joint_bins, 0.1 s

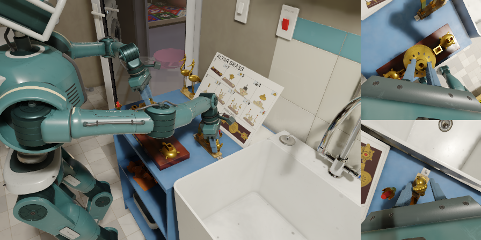R joints 82 6 -104 48 -101 71 83, 624 -92 51, 20 -15 -97, -59 -81 0, 45. L joints 69 41 -67 128 -112 95 49, 396 103 190, 28 -16 -95, -51 -86 -1, 26. Torso joints 428. Base. Camera 216 -840 786, 26 77 -59, 95 -31 2

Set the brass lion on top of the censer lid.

128 128 128 128 128 128 128 15 128 128 128 128 128 128 128 123 128 128 128 128
